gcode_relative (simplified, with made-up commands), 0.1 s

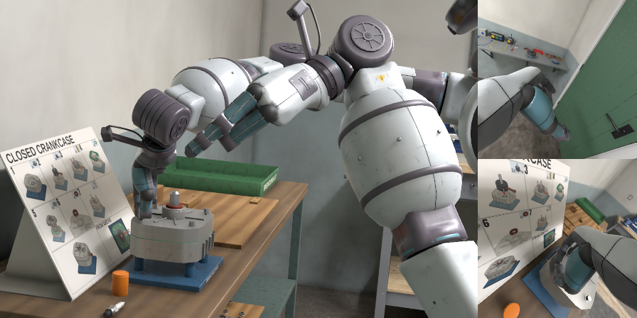R 778 130 983, 0 2 -100, 36 -93 -2, 0, tips 23 45 132, 30 69 135, 9 53 85. L 531 589 1231, 79 5 -61, 9 -100 4, 68, tips 21 2 153, 21 -118 155, 9 -54 93. Base. Camera 272 1553 1380, 21 -96 -17, -97 -23 7

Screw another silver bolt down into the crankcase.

T1 G91 G1 X-0.3 Y0.5 Z-0.9 A-0.2 B0.0 C-11.5 S0.0
T2 G91 G1 X0.0 Y0.0 Z0.0 A0.0 B0.0 C0.0 S67.8
